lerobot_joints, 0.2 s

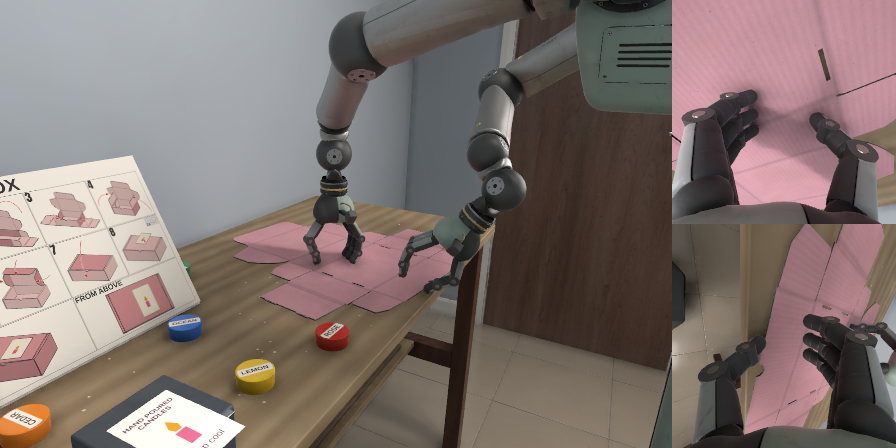R joints 62 9 -119 109 -41 -71 143, 366 68 35, 55 24 -80, 73 33 60, 43, tips 0 -31 145, 23 30 146, 0 30 146, -23 30 146. L joints 74 5 -110 52 -63 1 20, 589 63 20, 0 -1 -100, 50 87 -1, 60, tips 0 40 144, 23 -38 146, 0 -38 146, -23 -38 146. Torso joints 846. Base. Camera -55 865 423, 59 -75 -30, -78 -63 2
{"right_j1.pos": 61.7, "right_j2.pos": 9.0, "right_j3.pos": -118.6, "right_j4.pos": 108.9, "right_j5.pos": -41.2, "right_j6.pos": -70.8, "right_j7.pos": 143.4, "right_grip.pos": 34, "right_thumb_x.pos": 0.0, "right_thumb_y.pos": -30.7, "right_thumb_z.pos": 145.0, "right_index_x.pos": 23.0, "right_index_y.pos": 30.2, "right_index_z.pos": 146.5, "right_middle_x.pos": 0.0, "right_middle_y.pos": 30.2, "right_middle_z.pos": 146.5, "right_ring_x.pos": -23.0, "right_ring_y.pos": 30.2, "right_ring_z.pos": 146.5, "left_j1.pos": 74.1, "left_j2.pos": 5.0, "left_j3.pos": -110.1, "left_j4.pos": 51.7, "left_j5.pos": -63.1, "left_j6.pos": 0.9, "left_j7.pos": 19.6, "left_grip.pos": 48, "left_thumb_x.pos": 0.0, "left_thumb_y.pos": 39.8, "left_thumb_z.pos": 144.2, "left_index_x.pos": 23.0, "left_index_y.pos": -38.0, "left_index_z.pos": 146.1, "left_middle_x.pos": 0.0, "left_middle_y.pos": -37.9, "left_middle_z.pos": 146.2, "left_ring_x.pos": -23.0, "left_ring_y.pos": -37.9, "left_ring_z.pos": 146.3, "t1.pos": 845.8, "forward.pos": 0.0, "left.pos": 0.0, "turn_left.pos": 0.0}

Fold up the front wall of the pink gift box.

{"right_j1.pos": 61.9, "right_j2.pos": 9.2, "right_j3.pos": -118.4, "right_j4.pos": 108.8, "right_j5.pos": -41.4, "right_j6.pos": -70.4, "right_j7.pos": 143.3, "right_grip.pos": 37, "right_thumb_x.pos": 0.0, "right_thumb_y.pos": -34.6, "right_thumb_z.pos": 145.0, "right_index_x.pos": 23.0, "right_index_y.pos": 30.2, "right_index_z.pos": 146.4, "right_middle_x.pos": 0.0, "right_middle_y.pos": 30.2, "right_middle_z.pos": 146.4, "right_ring_x.pos": -23.0, "right_ring_y.pos": 30.2, "right_ring_z.pos": 146.4, "left_j1.pos": 72.7, "left_j2.pos": 3.9, "left_j3.pos": -111.0, "left_j4.pos": 49.0, "left_j5.pos": -62.0, "left_j6.pos": 1.4, "left_j7.pos": 18.5, "left_grip.pos": 48, "left_thumb_x.pos": 0.0, "left_thumb_y.pos": 40.4, "left_thumb_z.pos": 144.6, "left_index_x.pos": 23.0, "left_index_y.pos": -38.3, "left_index_z.pos": 146.8, "left_middle_x.pos": 0.0, "left_middle_y.pos": -38.3, "left_middle_z.pos": 146.8, "left_ring_x.pos": -23.0, "left_ring_y.pos": -38.3, "left_ring_z.pos": 146.8, "t1.pos": 844.1, "forward.pos": 0.2, "left.pos": 0.1, "turn_left.pos": 0.0}
